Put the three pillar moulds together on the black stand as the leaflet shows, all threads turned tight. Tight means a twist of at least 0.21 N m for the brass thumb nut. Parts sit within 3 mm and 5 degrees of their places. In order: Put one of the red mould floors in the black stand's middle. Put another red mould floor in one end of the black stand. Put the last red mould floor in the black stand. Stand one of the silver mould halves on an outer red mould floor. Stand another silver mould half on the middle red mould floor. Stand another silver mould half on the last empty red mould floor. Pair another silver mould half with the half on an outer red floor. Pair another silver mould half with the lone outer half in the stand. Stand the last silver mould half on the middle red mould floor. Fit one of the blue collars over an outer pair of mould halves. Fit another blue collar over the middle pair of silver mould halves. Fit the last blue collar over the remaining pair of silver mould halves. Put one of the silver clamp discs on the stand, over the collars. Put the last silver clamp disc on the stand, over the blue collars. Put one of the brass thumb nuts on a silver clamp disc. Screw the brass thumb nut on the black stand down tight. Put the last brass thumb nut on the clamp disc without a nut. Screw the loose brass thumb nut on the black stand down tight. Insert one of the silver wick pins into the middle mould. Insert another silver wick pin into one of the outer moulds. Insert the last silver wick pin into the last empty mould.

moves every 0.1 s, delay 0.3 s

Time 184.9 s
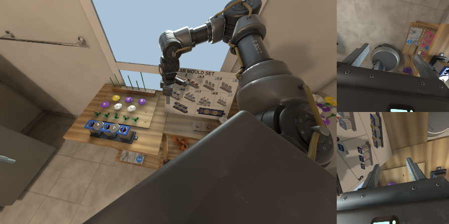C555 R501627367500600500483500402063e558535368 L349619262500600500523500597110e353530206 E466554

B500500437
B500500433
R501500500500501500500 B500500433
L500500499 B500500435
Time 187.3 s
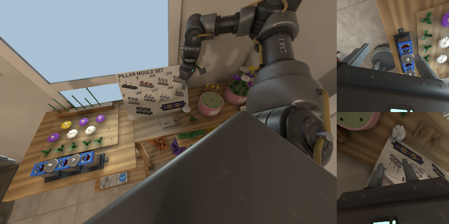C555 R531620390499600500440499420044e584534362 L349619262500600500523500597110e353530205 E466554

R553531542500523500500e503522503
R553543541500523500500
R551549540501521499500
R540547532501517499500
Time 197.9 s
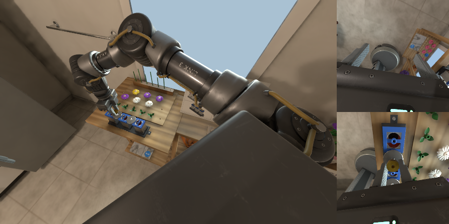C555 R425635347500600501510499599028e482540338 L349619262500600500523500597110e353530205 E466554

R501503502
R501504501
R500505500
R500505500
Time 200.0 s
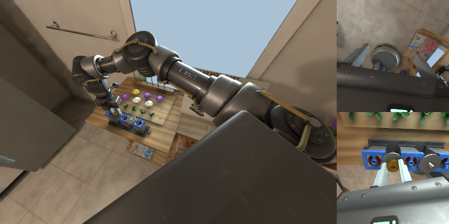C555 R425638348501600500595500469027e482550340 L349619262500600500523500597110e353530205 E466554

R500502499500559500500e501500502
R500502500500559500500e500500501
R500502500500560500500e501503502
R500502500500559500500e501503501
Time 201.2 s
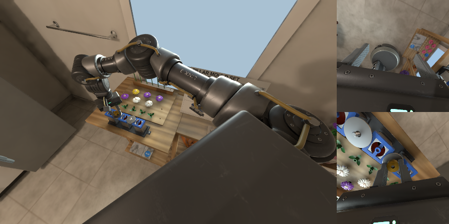C555 R425638347500600500419500442027e483552341 L349618262500600500523500597110e353530205 E466554

hold
hold
R500500500500500500510
hold
hold
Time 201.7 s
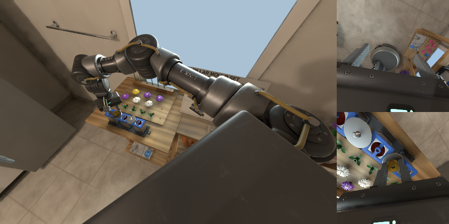C555 R425638347500600500419500442027e483552341 L349618262500600500523500597110e353530205 E466554

hold
R500500500500498500500
R500501500500481500500
R500501500500458500500
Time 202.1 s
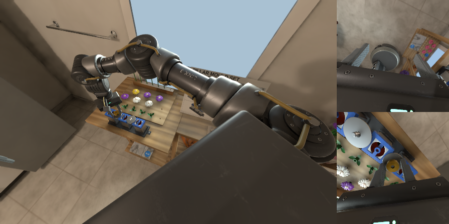C555 R425638347500600499419500442037e483552341 L349618262500600500523500597110e353530205 E466554

R501501500500446500500
R501500500500443500500e499486498
R500499500500443500500
R500499500500443500500
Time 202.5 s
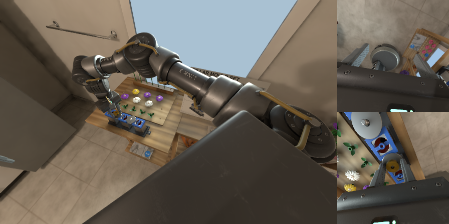C555 R425639347500600499449500414037e483551340 L349618262500600500523500597110e353530205 E466554

R500500500500443501500
R500500501500444501500e500494499
R501500501500443500500e500500500
R501500500500443500500e500500500
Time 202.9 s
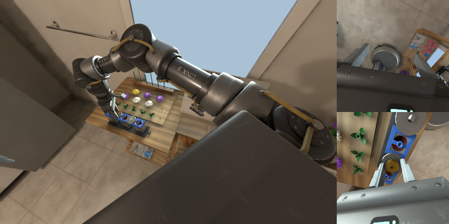C555 R425639347500600500541500409037e482544338 L349618262500600500523500597110e353530205 E466554

R500500500500442500500e500500500
R500499500500443500500e500500500
R500500500500444501500e501499501
R500500500500443501500e501499501
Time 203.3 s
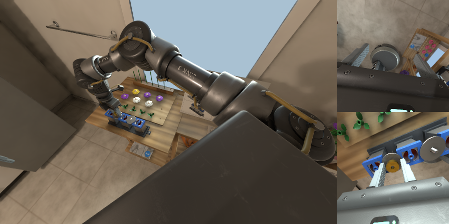C555 R425639347500600500593499462037e482544338 L349618262500600500523500597110e353530205 E466554

R500500500500442500500e500500500
R500500500500442500500e500501500
R500500500500443500500e501500501
R500499500500443500500e501500501
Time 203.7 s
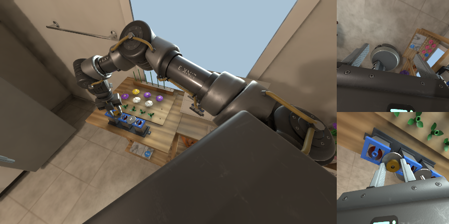C555 R425639347500600500584500554037e482543338 L349618262500600500523500597110e353530205 E466554

R500499500500443500500e501499501
R501500500500443500500e501499501
R501500500500443500500e501500501
R500500500500443500500e501500501
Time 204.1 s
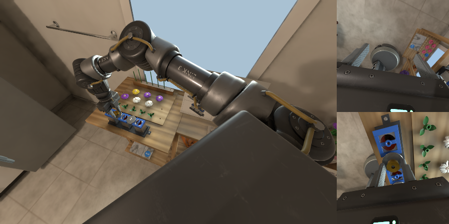C555 R425639347500600500514500599037e482543338 L349618262500600500523500597110e353530205 E466554

R500500500500442500500e500500500
R500500500500443500500e500500500
R500500500500442500500
R500500500500444500477
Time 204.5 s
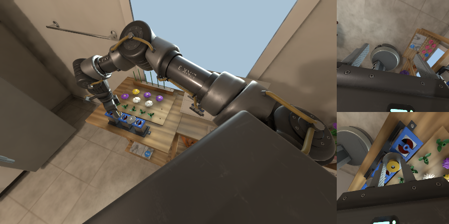C555 R425639347500600500443500582037e482544338 L349618262500600500523500597110e353530205 E466554

R501499500500462500500
R500500500500485500500
R500499500
hold
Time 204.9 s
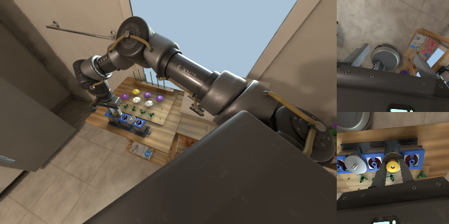C555 R425639347500600500401500510027e481540337 L349618262500600500523500597110e353530205 E466554

hold
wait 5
R500499500500524500500
R500499500500547500500
R500499500500556500500
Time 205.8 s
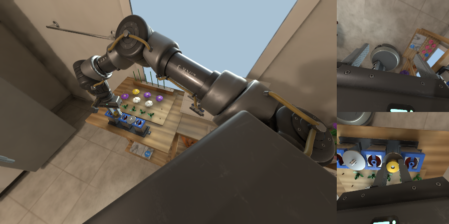C555 R425639347500600500400500508027e481540337 L349618262500600500523500597110e353530205 E466554

R500499500500556500500
R500499500500557500500
R500499501500556500500
R500499501500557500500
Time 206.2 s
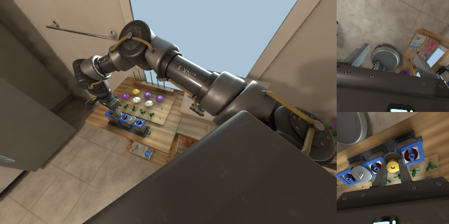C555 R425639347500600500426500568027e482545339 L349618262500600500523500597110e353530204 E466554

R500499501500557500500e501507503
R500499501500556500500e500501500
R500499501500556500500e500499500
R500499501500557500500e501497502
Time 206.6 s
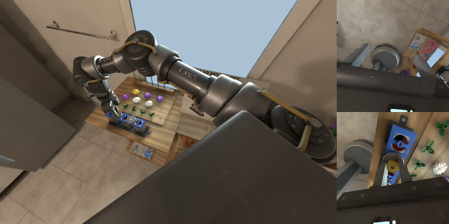C555 R425639347500600500492500600027e483550340 L349618262500600500523500597110e353530205 E466554

R501499501500557500500
R501499501500556500500e501499500
R501499501500556500500e501497501
R501499501500557500500e500497499
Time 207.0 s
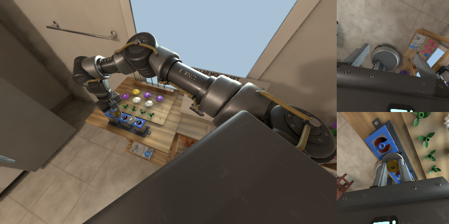C555 R425639347500600500577500564027e483551340 L349618262500600500523500597110e353530205 E466554

R501499501500557500500e501499501
R501499501500556500500e501499501
R501499501500556500500e501500501
R501499501500557500500e501499501
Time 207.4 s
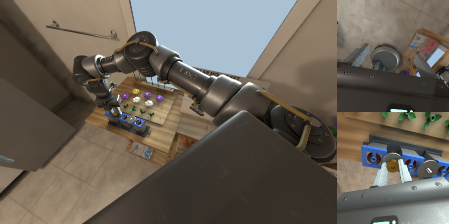C555 R425639347500600500600500496027e483550341 L350618262500600500523500597110e353529205 E466554

R501499501500556500500e500500499
R501499500500557500500e500499499
R501499500500556500500e500499500
R501499500499556500500e501499501
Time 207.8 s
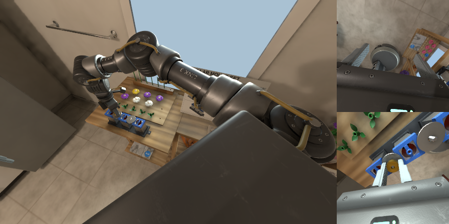C555 R425638347500600500563500422027e483550341 L349618262500600500523500597110e353529205 E466554

R501499500499556500500e500497499
R501499500500556500500
R501499500500553500500
R501499500499534500500
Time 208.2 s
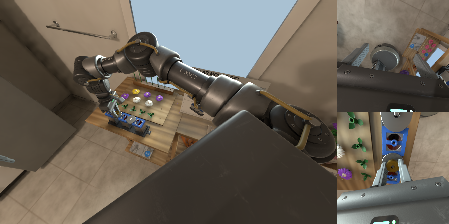C555 R425639347500600500483500401027e483550341 L350618262500600500523500597110e353530205 E466554

hold
hold
hold
R501499500500500500510
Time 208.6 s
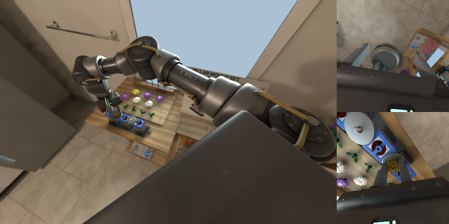C555 R425639347500600500422500437027e484553341 L350619262500600500523500597110e353530205 E466554

hold
hold
hold
R500500500500495500500
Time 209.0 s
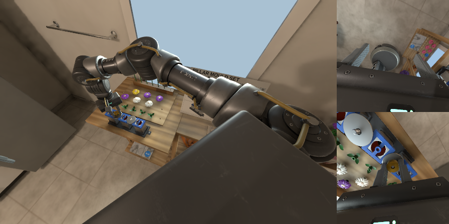C555 R425639347500600500422500437034e483553341 L350619262500600500523500597110e353530205 E466554

R500500500500476500500
R500499499500456500500e499488498
R500499499500446500500
R500500500500444500500
